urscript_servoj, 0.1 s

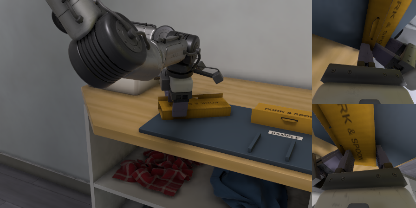R joints 27 24 -58 87 43 -72 58, 443 -93 45, 4 22 -97, -17 -96 -23, 58. L joints 24 8 -46 71 54 -68 22, 452 -29 44, -9 -55 -83, -14 -82 56, 0. Torso joints 504. Base. Camera 112 -954 421, 28 88 -38, 95 -30 0
servoj([0.4695, 0.4222, -1.0166, 1.5214, 0.7429, -1.2645, 1.0069]) # right
rq_move(97) # right
servoj([0.4212, 0.1347, -0.8066, 1.2471, 0.9344, -1.1930, 0.3926]) # left
rq_move(255) # left
set_torso([0.504])
set_base([0.000, 0.000, 0.0000])

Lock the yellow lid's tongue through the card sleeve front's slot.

servoj([0.4687, 0.4222, -1.0170, 1.5213, 0.7425, -1.2637, 1.0072]) # right
servoj([0.4216, 0.1245, -0.8109, 1.2399, 0.9287, -1.1885, 0.3964]) # left
set_base([0.000, 0.000, -0.0001])
